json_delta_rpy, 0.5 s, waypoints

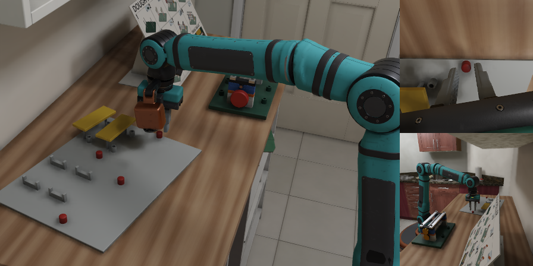R 726 -72 43, 0 0 -100, -97 -26 0, 26. Camera 91 934 807, 38 -74 -55, -87 -49 6

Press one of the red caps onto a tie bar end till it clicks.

{"arm": {"position": {"x": 0.6, "y": -0.2, "z": -20.2}}}
